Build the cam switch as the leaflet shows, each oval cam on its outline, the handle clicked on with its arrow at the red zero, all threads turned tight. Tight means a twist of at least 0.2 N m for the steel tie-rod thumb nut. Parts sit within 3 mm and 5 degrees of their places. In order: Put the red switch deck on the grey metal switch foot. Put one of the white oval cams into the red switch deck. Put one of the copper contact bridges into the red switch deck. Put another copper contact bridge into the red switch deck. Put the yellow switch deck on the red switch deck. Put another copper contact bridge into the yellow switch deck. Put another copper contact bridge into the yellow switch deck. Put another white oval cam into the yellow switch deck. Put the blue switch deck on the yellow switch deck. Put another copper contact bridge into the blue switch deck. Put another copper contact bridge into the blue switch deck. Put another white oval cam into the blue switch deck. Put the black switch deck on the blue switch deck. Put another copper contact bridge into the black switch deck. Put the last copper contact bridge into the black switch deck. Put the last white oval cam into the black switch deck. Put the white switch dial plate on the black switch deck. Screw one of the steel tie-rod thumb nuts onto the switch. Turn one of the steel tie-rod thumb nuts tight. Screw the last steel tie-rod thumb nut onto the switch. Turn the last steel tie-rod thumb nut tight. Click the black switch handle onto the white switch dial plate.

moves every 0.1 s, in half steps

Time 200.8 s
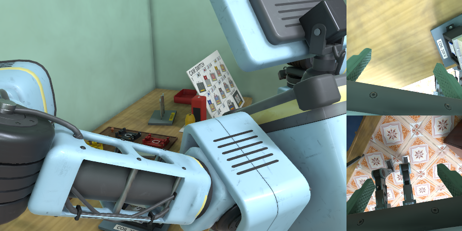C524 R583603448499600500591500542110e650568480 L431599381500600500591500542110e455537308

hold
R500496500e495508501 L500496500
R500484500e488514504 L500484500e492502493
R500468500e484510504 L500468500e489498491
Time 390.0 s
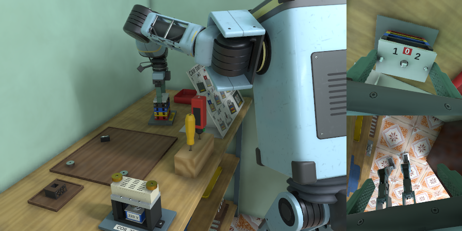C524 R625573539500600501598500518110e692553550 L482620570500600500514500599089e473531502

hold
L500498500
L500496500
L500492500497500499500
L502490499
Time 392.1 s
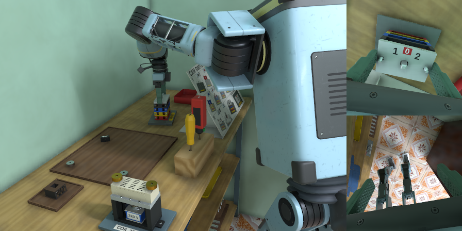C524 R625573539500600501598500518110e692553550 L482622570501600497515503599089e474532504

hold
hold
L500504500499500498510
L500504500499500498509
hold
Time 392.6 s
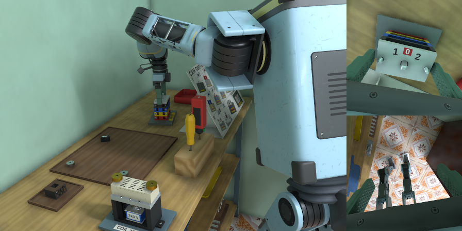C524 R625573539500600501598500518110e692553550 L482623570501600497515503599098e474532504

hold
L500492500
L500478500
L500462500
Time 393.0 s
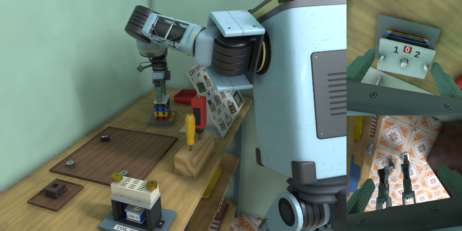C524 R625573539500600501598500518110e692553550 L482619570501600497515503599098e474531503

L499448498
L491448487500500500496
L474462467
L453484443500498500493
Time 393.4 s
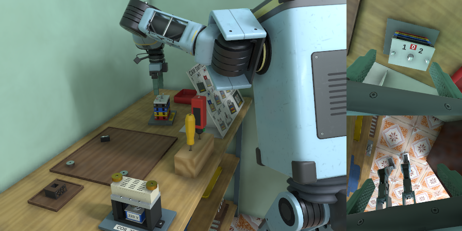C524 R625573539500600501598500518110e692553550 L478610565501600497515503599088e471526498

L437504422
L426516410501496502493
L424522407
L422522405500496500493
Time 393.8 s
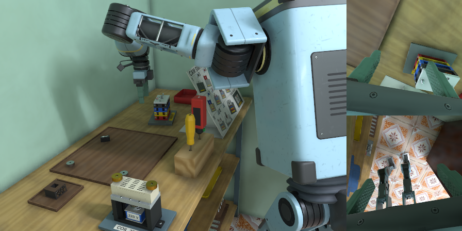C524 R625573539500600501598500518110e692553550 L463614546501600498513502599074e461527479

L421524404
L422524401500498500493
L423524403501496502500
L421524404499496503493
